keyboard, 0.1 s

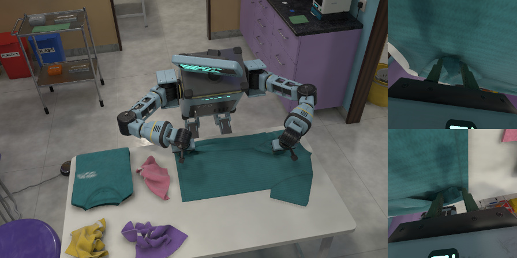R -117 1336 1375, -7 88 46, -99 0 -15, 44. L 367 1333 1359, -7 88 47, -99 1 -16, 44. Base. Camera 2172, -3 65 76, 100 5 0

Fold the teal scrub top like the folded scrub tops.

R> a2 s1 z5 L> d1 z6
